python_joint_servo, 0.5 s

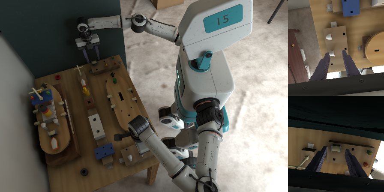R joints 104 20 -112 31 -68 93 -101, 639 -296 83, 0 0 -100, -94 -35 0, 58. L joints 125 70 -108 122 -72 97 -108, 354 304 105, 0 -1 -100, 35 -94 1, 40. Torso joints 230. Base. Camera 346 599 1011, -2 -54 -84, -100 4 0
right.servo_j([1.818, 0.342, -1.960, 0.544, -1.192, 1.617, -1.761])
right.gripper.move(0.058)
left.servo_j([2.184, 1.230, -1.877, 2.135, -1.251, 1.686, -1.888])
left.gripper.move(0.040)
torso.move(0.230)
base.move(0.000, 0.000, 0.000)

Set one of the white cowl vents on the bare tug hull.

right.servo_j([1.818, 0.342, -1.960, 0.546, -1.193, 1.616, -1.761])
left.servo_j([2.177, 1.273, -1.883, 2.148, -1.271, 1.708, -1.916])
